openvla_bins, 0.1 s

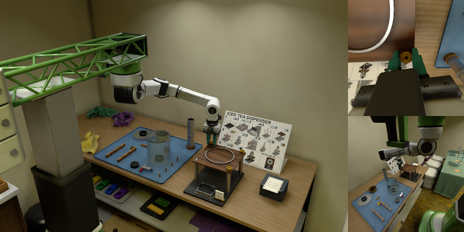R 223 158 1796, 2 91 42, -92 -16 37, 27. Base. Camera 1073, -2 -91 -42

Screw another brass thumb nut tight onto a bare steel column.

128 128 128 128 163 144 0 128 128 128
